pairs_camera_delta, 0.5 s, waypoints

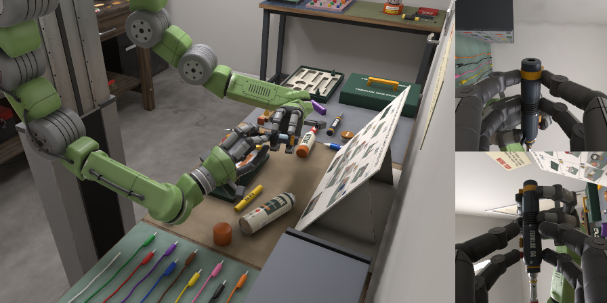R 73 -27 914, 78 -55 31, 9 58 81, 19, tips 18 -19 144, 18 16 144, -18 19 146, -18 -20 146. L 126 -32 914, -29 40 -87, 4 -90 -44, 15, tips 18 15 145, 18 -16 145, -18 -16 145, -18 15 145. Base. Camera 1551, 1 -83 -56

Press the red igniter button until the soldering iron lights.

R: position x=-1 y=+1 z=+0 rotation rx=-0.3 ry=-0.2 rz=+0.0 grip=-19 thumb thumb_x=+0 thumb_y=+24 thumb_z=-12 index index_x=+0 index_y=-30 index_z=-16 middle middle_x=+0 middle_y=-41 middle_z=-26 ring ring_x=+0 ring_y=+42 ring_z=-25 | L: position x=+0 y=-1 z=+0 rotation rx=+0.2 ry=+0.2 rz=+0.3 grip=-15 thumb thumb_x=+0 thumb_y=-35 thumb_z=-21 index index_x=+1 index_y=+49 index_z=-40 middle middle_x=+1 middle_y=+49 middle_z=-40 ring ring_x=+1 ring_y=-47 ring_z=-33 | base forward=+0 left=+0 turn_left=+0.0
